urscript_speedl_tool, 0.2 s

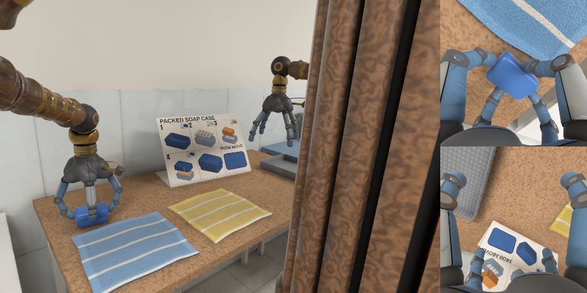R 240 261 1110, 0 100 0, -93 0 -36, 195, tips 0 -110 179, 109 0 179, 0 109 179, -109 0 179. L -375 424 739, 0 100 0, 49 0 -87, 52, tips 0 35 177, 52 1 177, 0 -37 177, -52 1 177. Base. Camera 1292, 1 27 96, 100 -4 0

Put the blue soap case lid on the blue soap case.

speedl(in_tool([-0.002, 0.001, 0.001, 0.00, 0.00, 0.00]), a=5) # right
rq_move(0) # right
set_thumb([0.000, 0.000, 0.000]) # right
set_index([0.000, 0.000, 0.000]) # right
set_middle([0.000, 0.000, 0.000]) # right
set_ring([0.000, 0.000, 0.000]) # right
speedl(in_tool([0.001, -0.003, 0.052, 0.00, 0.00, 0.00]), a=5) # left
rq_move(206) # left
set_thumb([0.000, 0.000, 0.000]) # left
set_index([0.000, 0.000, 0.000]) # left
set_middle([0.000, 0.000, 0.000]) # left
set_ring([0.000, 0.000, 0.000]) # left
set_base([0.000, 0.000, 0.00])
